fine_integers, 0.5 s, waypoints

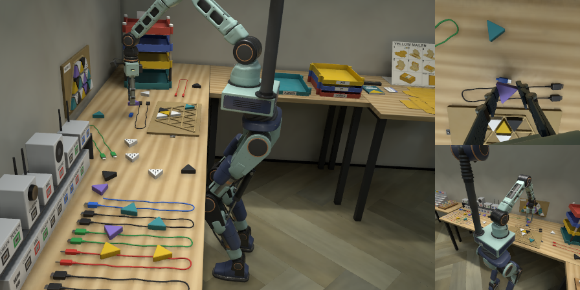R 569 -11 88, 0 1 -100, 50 -87 -1, 46. Base. Camera -204 1808 788, 16 -89 -43, -97 -21 7
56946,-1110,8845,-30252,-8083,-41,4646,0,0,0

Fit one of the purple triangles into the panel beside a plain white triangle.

48381,1259,8941,-26561,-16570,18,4178,-13,1,0
